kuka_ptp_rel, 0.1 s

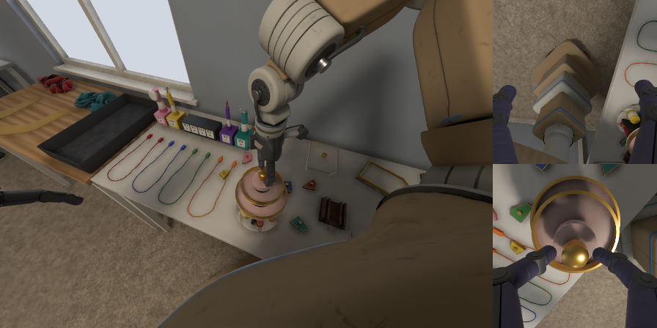R joints 130 27 -116 132 -63 21 30, 291 -203 246, 0 -1 -100, -95 31 0, 39, tips 0 -28 146, 0 28 147. L joints 140 33 -114 125 -70 36 -40, 309 229 322, 0 0 -100, 76 -65 0, 126, tips 0 75 146, 0 -74 147. Torso joints 529. Base. Head -29 52. Camera 85 -36 612, 54 -30 -79, -48 -88 0

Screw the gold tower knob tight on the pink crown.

R: PTP_REL {A1 -0.10, A2 -0.17, A3 0.18, A4 0.04, A5 -0.21, A6 -0.22, A7 -11.85}
R: GRIP(39.3)
